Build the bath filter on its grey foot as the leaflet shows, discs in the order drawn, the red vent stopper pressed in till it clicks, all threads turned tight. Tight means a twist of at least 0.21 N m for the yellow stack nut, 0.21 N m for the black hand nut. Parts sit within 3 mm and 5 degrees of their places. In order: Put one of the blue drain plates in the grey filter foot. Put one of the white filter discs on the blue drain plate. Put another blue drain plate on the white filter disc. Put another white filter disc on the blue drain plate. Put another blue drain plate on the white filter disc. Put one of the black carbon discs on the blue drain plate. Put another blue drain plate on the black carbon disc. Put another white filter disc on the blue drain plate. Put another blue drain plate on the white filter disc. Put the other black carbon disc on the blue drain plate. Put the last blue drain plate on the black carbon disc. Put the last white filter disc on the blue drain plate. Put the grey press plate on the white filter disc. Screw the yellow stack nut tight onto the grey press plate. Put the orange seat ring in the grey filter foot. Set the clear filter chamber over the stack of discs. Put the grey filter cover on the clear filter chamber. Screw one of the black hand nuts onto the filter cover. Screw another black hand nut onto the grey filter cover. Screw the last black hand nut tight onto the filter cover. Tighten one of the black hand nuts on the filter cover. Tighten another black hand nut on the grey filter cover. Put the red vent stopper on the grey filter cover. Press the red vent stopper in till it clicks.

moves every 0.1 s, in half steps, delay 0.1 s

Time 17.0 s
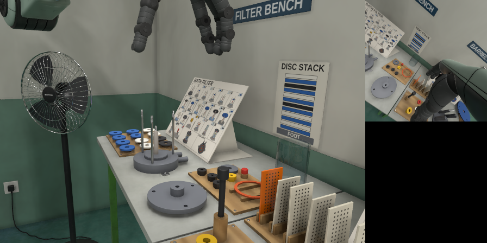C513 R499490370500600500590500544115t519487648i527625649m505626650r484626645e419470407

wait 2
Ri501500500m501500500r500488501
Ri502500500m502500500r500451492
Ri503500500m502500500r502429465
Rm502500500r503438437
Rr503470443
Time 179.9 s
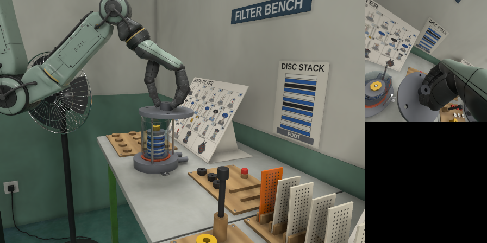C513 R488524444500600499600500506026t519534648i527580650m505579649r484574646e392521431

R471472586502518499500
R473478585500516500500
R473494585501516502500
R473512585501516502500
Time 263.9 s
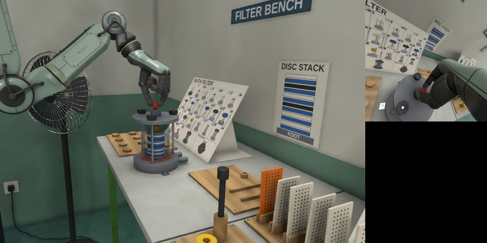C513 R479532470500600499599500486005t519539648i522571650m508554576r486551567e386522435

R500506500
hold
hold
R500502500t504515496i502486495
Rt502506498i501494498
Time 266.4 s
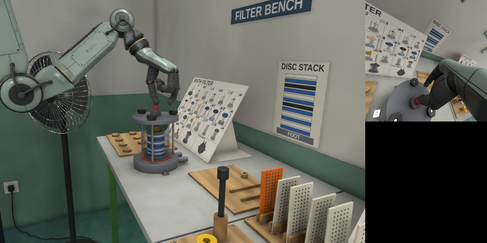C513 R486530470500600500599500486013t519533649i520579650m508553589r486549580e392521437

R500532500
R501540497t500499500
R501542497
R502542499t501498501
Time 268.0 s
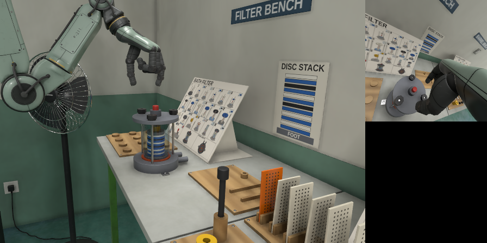C513 R469513469502600500599498487039t520515649i520595650m508552590r486549580e390521438

R480494500500500500500
hold
hold
hold
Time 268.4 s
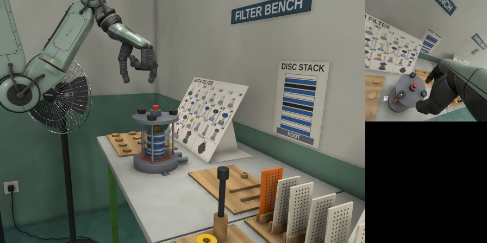C513 R466512469502600500599498486038t520517649i520595650m508552590r486549580e389521437

hold
hold
R499500498
hold
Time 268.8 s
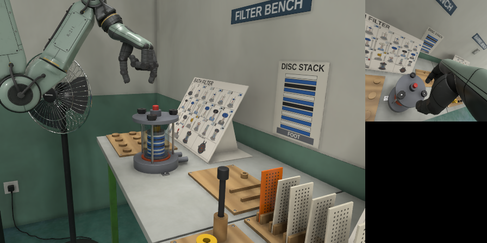C513 R466512469502600500599498487038t520517649i520595650m508552590r486549580e389521437

hold
hold
hold
hold
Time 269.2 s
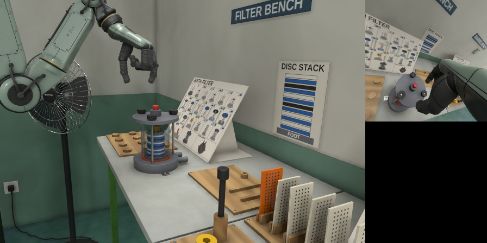C513 R466512469502600500599498487038t520517649i520595650m508552590r486549580e389521437

done
